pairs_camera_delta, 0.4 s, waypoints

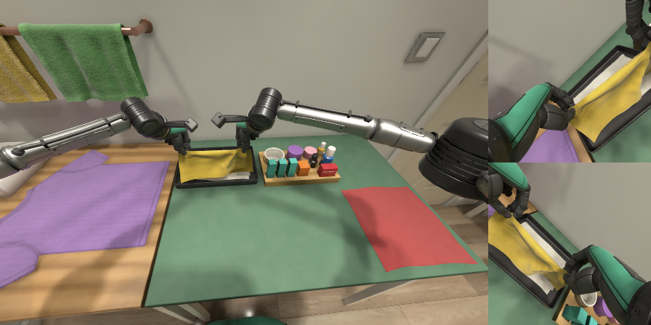R 0 -43 581, -2 72 69, -27 -67 69, 0, tips 17 44 121, 24 59 125, 5 55 124, -10 43 56, -22 42 51. L -203 -31 593, -2 72 69, -9 69 -72, 0, tips 19 -50 120, 24 -61 126, 6 -52 123, -10 -43 56, -22 -42 51. Base. Head -5 36. Camera 1282, 1 -72 -70

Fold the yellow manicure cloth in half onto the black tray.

R: position x=-2 y=+12 z=-6 rotation rx=+0.0 ry=+0.7 rz=+0.0 thumb thumb_x=+1 thumb_y=+19 thumb_z=-9 index index_x=-3 index_y=-15 index_z=-6 middle middle_x=+0 middle_y=-11 middle_z=-6 ring ring_x=+0 ring_y=+0 ring_z=+0 little little_x=+1 little_y=-1 little_z=+0 | L: position x=-1 y=+4 z=+10 thumb thumb_x=+0 thumb_y=-15 thumb_z=-7 index index_x=-3 index_y=+17 index_z=-6 middle middle_x=-1 middle_y=+8 middle_z=-4 ring ring_x=+0 ring_y=+0 ring_z=+0 little little_x=+1 little_y=+0 little_z=+1 | base forward=+0 left=+0 turn_left=+0.0 | head pan=+0.0 tilt=-0.1
